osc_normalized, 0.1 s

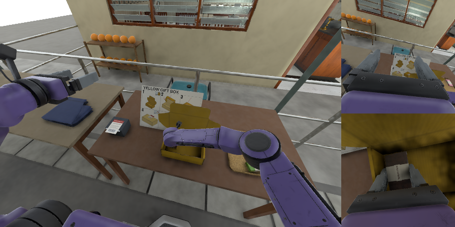R 553 93 58, 47 4 -88, -2 -100 -5, 58. L 433 392 527, 98 -3 -19, -2 -100 4, 94. Base. Camera 130 19 727, 69 15 -71, 22 -98 0

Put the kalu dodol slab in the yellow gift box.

[0.001, -0.001, -0.040, 0.000, 0.000, 0.000, -0.14, 0.000, 0.000, 0.000, 0.000, 0.000, 0.000, -1.00, 0.000, 0.000, 0.000]
